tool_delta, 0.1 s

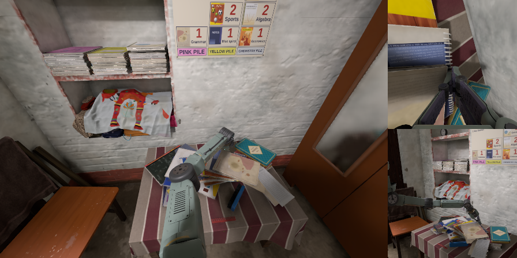R 220 697 729, 19 86 47, 32 -51 80, 0. Base. Head 0 36. Camera 816, 0 59 81, 100 0 0

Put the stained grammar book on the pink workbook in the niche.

R516469483501500500500 B500500500
